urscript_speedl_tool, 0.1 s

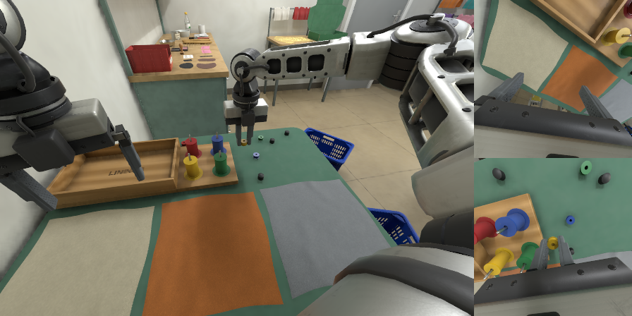R 21 323 436, -1 100 0, 98 1 18, 20. L -216 215 175, 0 100 0, 88 0 47, 110. Base. Head -28 42. Camera 410, 0 67 74, 100 0 0

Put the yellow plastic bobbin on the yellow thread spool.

speedl(in_tool([-0.015, -0.073, -0.152, 0.00, 0.00, 0.00]), a=5) # right
rq_move(255) # right
speedl(in_tool([0.000, 0.000, 0.000, 0.00, 0.00, 0.00]), a=5) # left
rq_move(0) # left
set_base([0.000, 0.000, 0.00])
set_head([0.00, 0.00])
